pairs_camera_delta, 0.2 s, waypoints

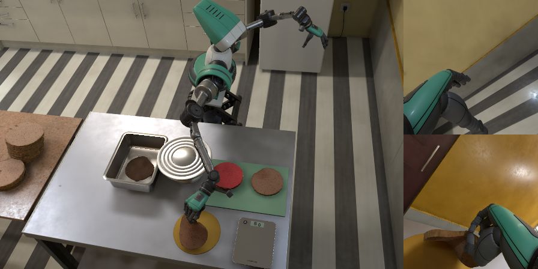R -42 384 1611, -28 90 33, -53 13 -83, 0, tips 17 37 106, 19 52 109, 7 45 63, -10 43 56, -22 42 51. L 648 -507 2123, 9 66 75, -97 -10 21, 96, tips 15 12 123, 21 -106 124, 4 -106 125, -13 -107 122, -28 -104 102. Base. Camera 1566, -9 -66 -75

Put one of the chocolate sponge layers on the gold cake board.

R: position x=+22 y=-2 z=+36 rotation rx=+6.0 ry=+2.9 rz=-2.9 thumb thumb_x=+1 thumb_y=+7 thumb_z=-3 index index_x=+2 index_y=-7 index_z=-5 middle middle_x=+0 middle_y=-1 middle_z=+1 ring ring_x=+0 ring_y=+0 ring_z=+0 little little_x=+1 little_y=-1 little_z=+1 | L: position x=+0 y=+0 z=+0 rotation rx=+0.0 ry=+0.0 rz=+0.0 | base forward=+0 left=+0 turn_left=+0.0
